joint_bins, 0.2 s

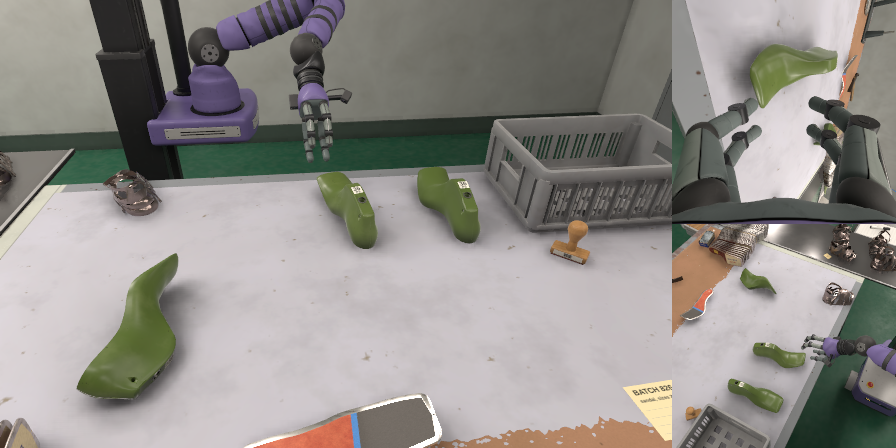R joints -11 69 -86 123 108 33 -46, 346 -478 99, 6 -76 -65, 4 -65 76, 56, tips 18 -36 147, 18 36 147, -18 36 146, -18 -37 147. Torso joints 406. Camera 298 -1403 528, 7 82 -56, 100 -9 0

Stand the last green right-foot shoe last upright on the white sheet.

139 123 129 124 130 122 145 116 128 128 128 128 128 128 128 128 128 128 128 128 128
